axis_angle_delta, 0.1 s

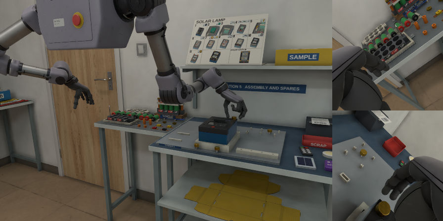R 522 -394 129, 1 0 -100, 23 -97 0, 42, tips 14 17 124, 23 75 126, 5 75 125, -11 40 64, -27 37 59. L 274 360 178, 0 0 -100, -100 0 0, 96, tips 15 12 123, 26 -105 124, 5 -106 125, -16 -106 122, -40 -102 103. Base. Camera -676 -679 451, 85 47 -23, 48 -88 -3

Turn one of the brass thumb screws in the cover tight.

right position: 0.1 0.0 0.1; rotation: 0.10 -0.65 0.75 0.1; gripper: 4.3; thumb: 0.0 0.1 0.1; index: 0.0 0.0 0.0; middle: 0.0 0.0 0.1; ring: 0.0 -0.1 0.2; little: 0.0 0.1 0.0
left position: 0.1 0.0 0.0; thumb: 0.0 0.0 0.0
base: 0.0 0.0 0.0
